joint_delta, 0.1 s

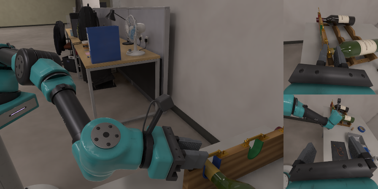R joints 21 10 126 100 40 4, 508 -284 264, 80 50 -33, 60 -67 44, 94. L joints -21 88 37 -110 56 -71, 949 -67 131, 86 44 -25, 45 -89 -4, 22. Camera 946 -373 407, -31 85 -43, 94 33 -3

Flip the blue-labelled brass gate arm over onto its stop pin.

L501514473506498489500
